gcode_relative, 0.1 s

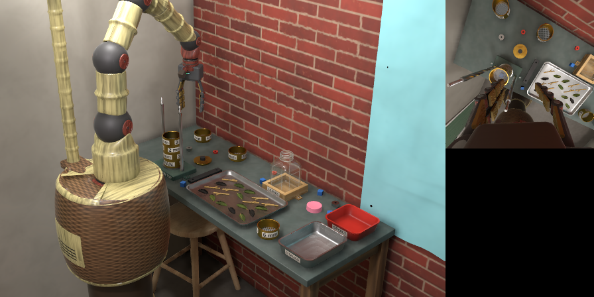R 518 170 1067, 0 1 -100, 45 -90 -1, 74. Base. Camera -989 -1631 2046, 61 65 -45, 73 -68 0

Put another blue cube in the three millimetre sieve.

G91 G1 X10.8 Y-18.9 Z-18.5 A-0.3 B-0.2 C-5.8 S34.3
